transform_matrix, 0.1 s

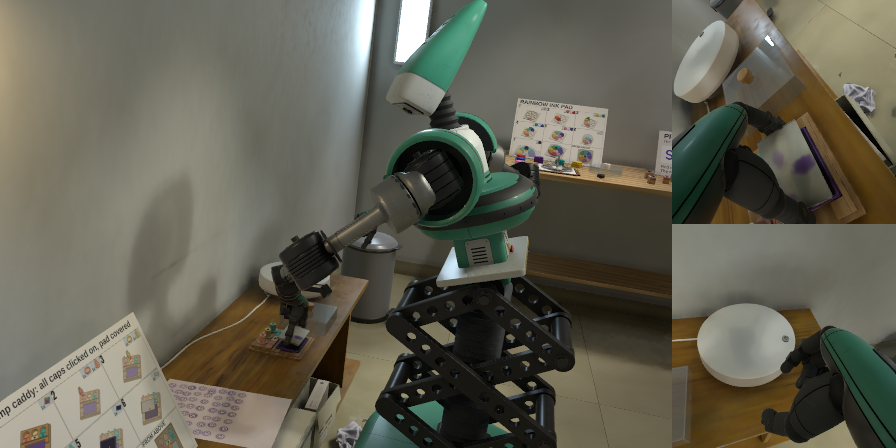R 391 -416 206, 22 37 -90, 85 -53 0, 28, tips 15 17 124, 15 77 125, 6 43 74, -10 41 66, -22 39 59. L 447 -38 44, 5 5 -100, -2 100 4, 92, tips 15 7 124, 23 -102 126, 6 -97 125, -10 -42 59, -21 -41 54. Base. Camera -69 1556 831, 25 -93 -27, -95 -29 10
right matrix: 0.483 0.846 0.225 0.391 0.763 -0.533 0.365 -0.416 0.429 -0.005 -0.903 0.206; gripper: 0.028; thumb: 0.015 0.017 0.124; index: 0.015 0.077 0.125; middle: 0.006 0.043 0.074; ring: -0.010 0.041 0.066; little: -0.022 0.039 0.059
left matrix: -0.998 -0.021 0.054 0.447 -0.018 0.999 0.046 -0.038 -0.055 0.044 -0.998 0.044; gripper: 0.092; thumb: 0.015 0.007 0.124; index: 0.023 -0.102 0.126; middle: 0.006 -0.097 0.125; ring: -0.010 -0.042 0.059; little: -0.021 -0.041 0.054
base: 0.000 0.000 0.000

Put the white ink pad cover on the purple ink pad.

right index: 0.016 0.076 0.125; little: -0.021 0.039 0.059
left matrix: -0.998 -0.023 -0.063 0.449 -0.027 0.998 0.056 -0.038 0.062 0.058 -0.996 0.036; gripper: 0.077; thumb: 0.015 0.003 0.125; index: 0.023 -0.100 0.126; middle: 0.006 -0.094 0.125; little: -0.021 -0.041 0.053
